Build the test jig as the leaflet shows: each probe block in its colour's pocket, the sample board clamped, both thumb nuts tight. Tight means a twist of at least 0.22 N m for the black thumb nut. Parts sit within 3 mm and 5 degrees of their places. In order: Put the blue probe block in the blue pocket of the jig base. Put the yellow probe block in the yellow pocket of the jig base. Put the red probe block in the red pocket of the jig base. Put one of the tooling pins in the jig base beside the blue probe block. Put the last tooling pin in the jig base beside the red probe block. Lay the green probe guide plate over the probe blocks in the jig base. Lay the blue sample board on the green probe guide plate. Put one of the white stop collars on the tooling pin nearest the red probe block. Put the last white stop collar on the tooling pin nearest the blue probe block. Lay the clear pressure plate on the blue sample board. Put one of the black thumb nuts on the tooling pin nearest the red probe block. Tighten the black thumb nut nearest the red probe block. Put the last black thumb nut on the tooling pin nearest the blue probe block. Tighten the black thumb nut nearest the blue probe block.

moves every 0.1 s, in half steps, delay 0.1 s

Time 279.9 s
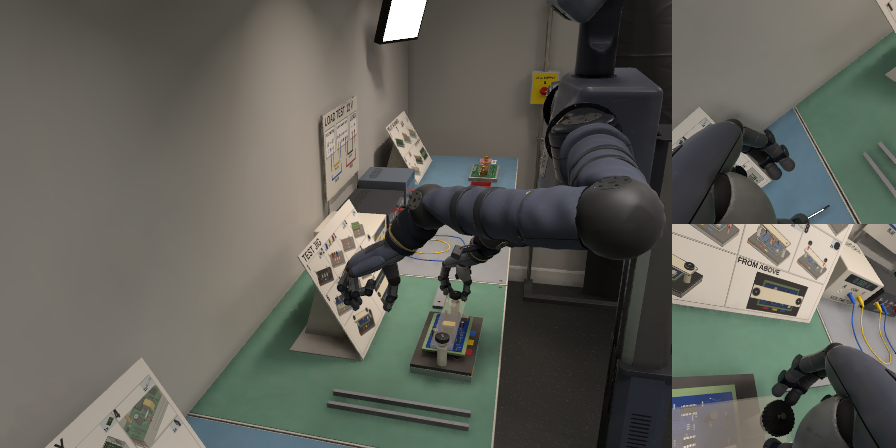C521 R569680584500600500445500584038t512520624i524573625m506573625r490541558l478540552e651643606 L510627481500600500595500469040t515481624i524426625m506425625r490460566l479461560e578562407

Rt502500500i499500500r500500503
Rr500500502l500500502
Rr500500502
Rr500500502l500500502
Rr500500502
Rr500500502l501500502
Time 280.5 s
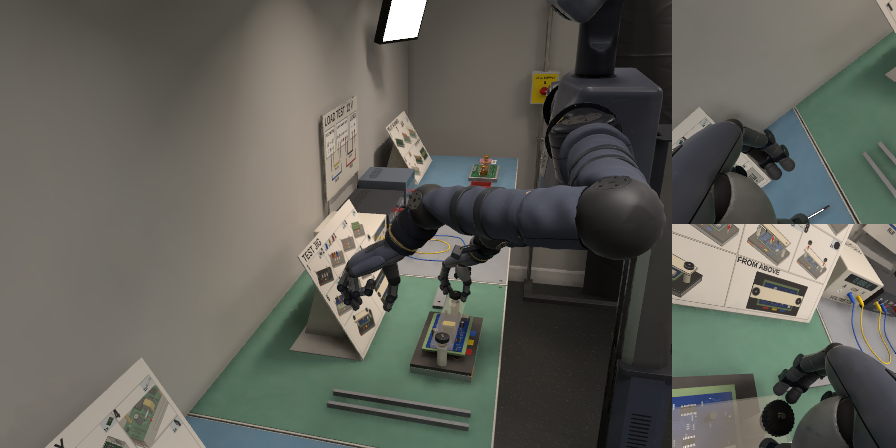C521 R569680584500600500445500584040t514519624i523574625m506575625r490540564l478539558e651643606 L510627481500600500595500469040t515481624i524426625m506425625r490460566l479461560e578562407

hold
hold
R502500500
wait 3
R501482506e495500507
R504464513e493498513
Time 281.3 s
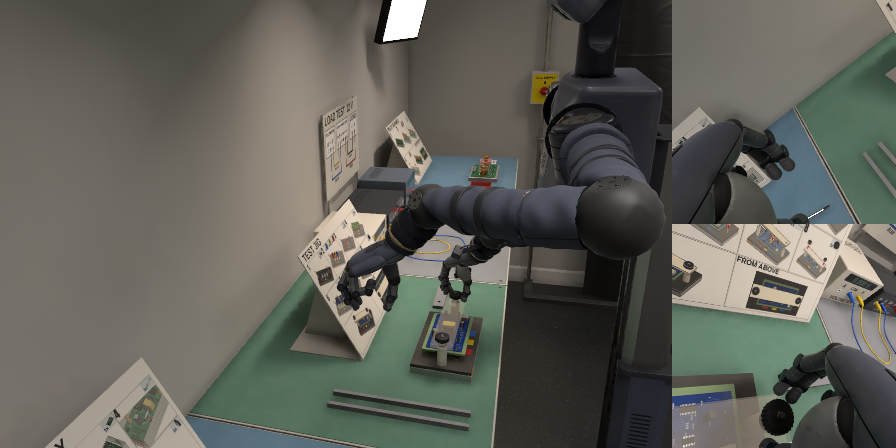C521 R569680584500600500445500584040t514519624i523574625m506575625r490540566l479539559e651643606 L510627481500600500595500469040t515481624i524426625m506425625r490460566l479461560e578562407

R510458532e503494525
R518462554e517488540
R523464574e527482552
R525464584e531474561
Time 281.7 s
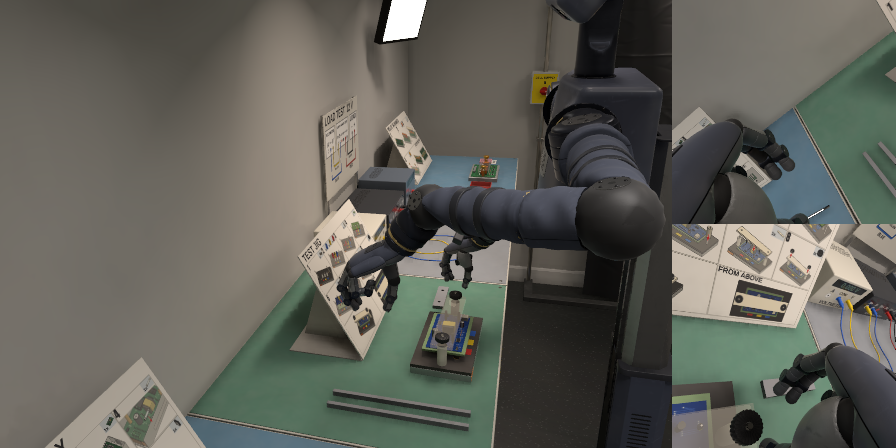C521 R571672590500600500445500584040t514519624i523574625m506575625r490540566l479539559e652642612 L510627480500600500595500469040t515481624i524426625m506425625r490460566l479461560e578562407

R522470588e532468565
R518476587e530464565
R518476575e530464557
R519474561e528466546
